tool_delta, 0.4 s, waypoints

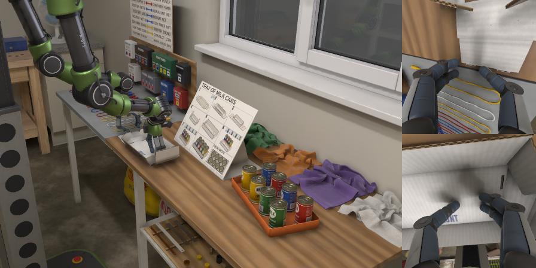R -185 819 1613, 2 100 -2, 56 -2 -83, 35, tips 0 -26 144, 12 26 147, -12 27 147. L -317 809 1850, 36 91 20, -80 41 -43, 36, tips 0 27 146, 12 -26 147, -12 -26 147. Base. Camera 1638, 1 41 91, 100 -1 0

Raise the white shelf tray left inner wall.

R494500518497499500526t500475503i500500500m500501501 L497503504500501499501t500501500i500500500m500500500 B500500500
